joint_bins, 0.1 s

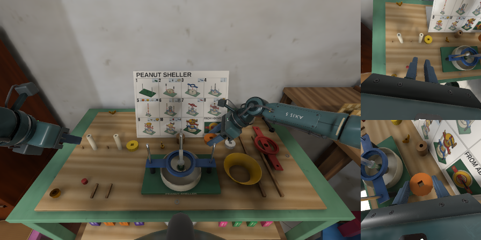R joints 78 41 -95 79 -66 50 -50, 550 -125 91, 11 59 -80, 97 -25 -5, 56. L joints 124 88 -120 137 -107 64 39, 405 296 237, 56 -14 -82, -25 -97 0, 18. Torso joints 373. Base. Head 0 40. Camera 114 0 550, 77 0 -64, 0 -100 0

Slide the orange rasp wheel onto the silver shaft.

139 129 120 141 114 125 161 125 128 128 128 128 128 128 128 43 128 128 128 128 128 128
